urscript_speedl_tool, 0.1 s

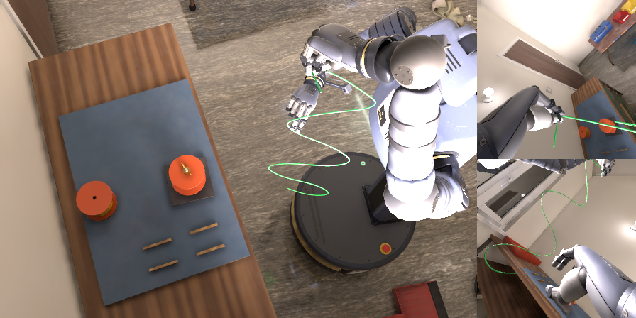R 198 1416 662, -41 56 -72, -22 -82 -53, 38, tips 15 21 124, 24 74 125, 6 74 125, -10 40 65, -21 39 59. L 142 757 467, -38 93 -3, 49 18 -85, 0, tips 16 -44 125, 24 -51 126, 7 -48 126, -10 -43 56, -22 -42 51. Base. Camera 2355, 1 93 36, 100 -1 0

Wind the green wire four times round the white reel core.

speedl(in_tool([0.115, 0.038, 0.114, 0.23, -0.03, -0.44]), a=5) # right
rq_move(166) # right
set_thumb([0.000, 0.000, 0.000]) # right
set_index([0.000, 0.000, 0.000]) # right
set_middle([0.000, 0.000, 0.000]) # right
set_ring([0.000, 0.000, 0.000]) # right
set_little([0.000, 0.000, 0.000]) # right
speedl(in_tool([0.000, 0.000, 0.000, 0.00, 0.00, 0.00]), a=5) # left
rq_move(255) # left
set_thumb([0.000, 0.000, 0.000]) # left
set_index([0.000, 0.000, 0.000]) # left
set_middle([0.000, 0.000, 0.000]) # left
set_ring([0.000, 0.000, 0.000]) # left
set_little([0.000, 0.000, 0.000]) # left
set_base([0.000, 0.000, 0.00])
